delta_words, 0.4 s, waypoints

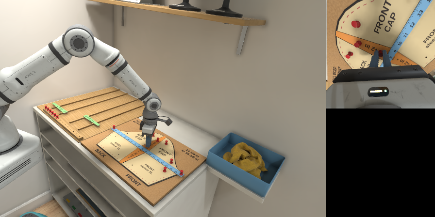R -6 628 847, 0 100 0, -19 0 -98, 12. Base. Camera 665, 5 45 89, 99 -10 0

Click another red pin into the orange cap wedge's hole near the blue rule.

R tipaway 0 open 12
